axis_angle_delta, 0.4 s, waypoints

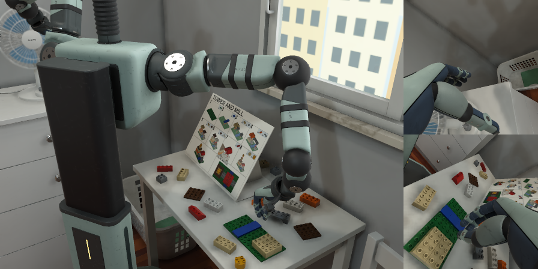R 49 -476 126, 2 1 -100, 56 83 2, 5, tips 13 30 105, 20 48 106, 5 48 105, -8 34 56. L 275 426 468, 0 0 -100, -100 0 0, 81, tips 13 10 103, 18 -89 104, 3 -90 105, -11 -90 102. Base. Camera -792 -671 792, 82 38 -43, 41 -91 -1

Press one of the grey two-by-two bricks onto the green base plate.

right position: 6.3 6.6 0.1; rotation: -0.58 -0.81 -0.01 7.6; gripper: 3.5; thumb: 0.0 -1.7 0.0; index: 0.0 1.7 0.0; middle: 0.0 1.7 0.0; ring: 0.0 0.0 0.0
left position: 0.1 0.1 -0.1; rotation: -0.74 0.67 0.03 0.1
base: 0.0 0.0 0.0
